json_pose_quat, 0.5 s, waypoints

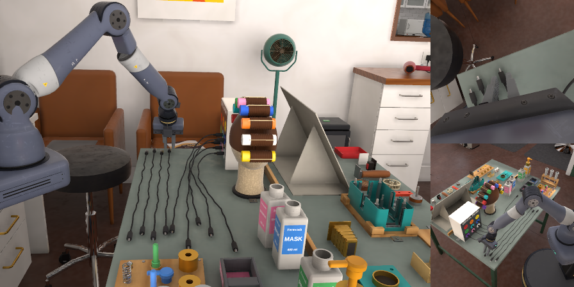R 637 -30 33, 31 24 -92, 62 -79 0, 19. Base. Camera -439 -1042 545, 76 56 -32, 60 -80 4
{"arm": {"position": [0.637, -0.030, 0.033], "rotation": [0.065, -0.926, -0.319, -0.188], "gripper": 0.019}, "base": [0.000, 0.000, 0.000]}

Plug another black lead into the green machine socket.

{"arm": {"position": [0.638, -0.030, 0.016], "rotation": [0.072, -0.915, -0.351, -0.185]}}
